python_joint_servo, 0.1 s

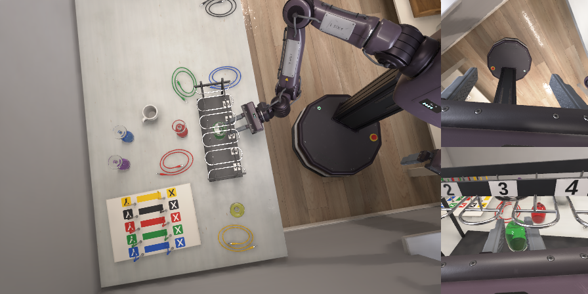R joints -18 84 -40 109 63 -49 -109, 453 -556 132, 75 -63 -21, -64 -77 0, 29. L joints 169 2 -125 96 -45 75 -170, 375 -30 475, 0 0 -100, 0 -100 0, 110. Torso joints 742. Base. Camera 682 -464 1220, -14 -8 -99, -50 87 0
right.servo_j([-0.314, 1.462, -0.697, 1.895, 1.092, -0.855, -1.908])
right.gripper.move(0.029)
left.servo_j([2.950, 0.037, -2.185, 1.671, -0.782, 1.317, -2.961])
left.gripper.move(0.110)
torso.move(0.742)
base.move(0.000, 0.000, 0.000)

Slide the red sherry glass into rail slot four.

right.servo_j([-0.396, 1.590, -0.753, 1.925, 1.119, -0.719, -1.794])
left.servo_j([2.950, 0.037, -2.186, 1.670, -0.781, 1.317, -2.962])
